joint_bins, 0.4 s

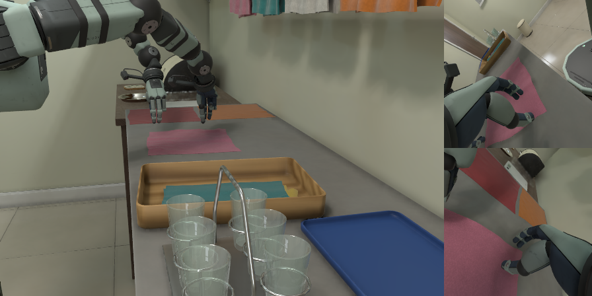R joints 104 -15 48 56 19 -20 -58, 560 171 49, 1 -1 -100, 46 89 0, 39, tips 13 13 105, 20 65 105, 5 65 105, -8 34 55. L joints 137 38 6 116 -5 -28 -105, 409 209 51, 1 0 -100, -6 100 0, 39, tips 13 -14 104, 20 -65 105, 5 -65 105, -9 -34 55. Torso joints 674. Base. Camera 246 -1066 342, 27 92 -29, 96 -29 0

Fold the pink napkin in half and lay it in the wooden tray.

130 153 113 129 98 88 87 127 128 128 128 128 128 128 128 128 128 128 128 128 124 112 145 138 127 138 137 126 128 128 128 128 128 128 128 128 128 128 128 128 128 128 128 128
